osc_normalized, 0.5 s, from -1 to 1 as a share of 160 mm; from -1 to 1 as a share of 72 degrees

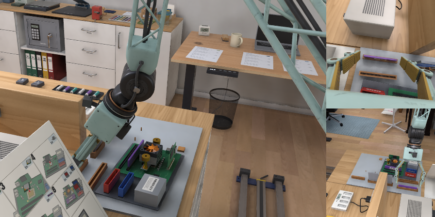R 693 -379 66, 52 0 -85, 0 -100 0, 144. Base. Camera 290 388 682, 18 -87 -45, -97 -24 7

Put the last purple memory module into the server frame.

[0.024, -0.002, -0.092, 0.001, 0.002, 0.002, -0.64, 0.000, 0.000, 0.000]
